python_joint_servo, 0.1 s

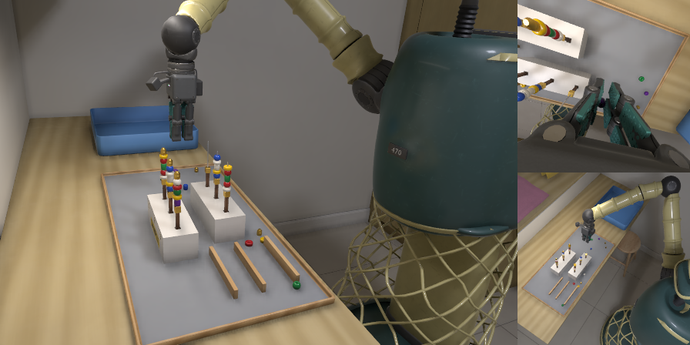R joints 148 36 27 111 -52 -61 46, 679 -267 188, 0 0 -100, -11 -99 0, 12. Torso joints 539. Camera 1023 678 499, -48 -79 -38, -87 50 6
arm.servo_j([2.581, 0.631, 0.463, 1.946, -0.905, -1.063, 0.794])
arm.gripper.move(0.012)
torso.move(0.539)

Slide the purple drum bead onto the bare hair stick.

arm.servo_j([2.604, 0.590, 0.506, 1.970, -0.857, -1.074, 0.839])
arm.gripper.move(0.000)
